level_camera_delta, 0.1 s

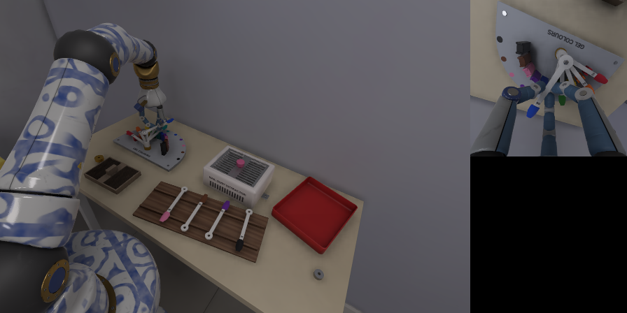R -245 483 734, 3 100 -1, -77 3 63, 10, tips 0 -14 147, 10 8 146, -10 8 146. Base. Camera 1323, 6 64 77, 100 -9 0

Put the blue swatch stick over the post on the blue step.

R500515500500500500490t500505497i498497498m502497498 B500500500
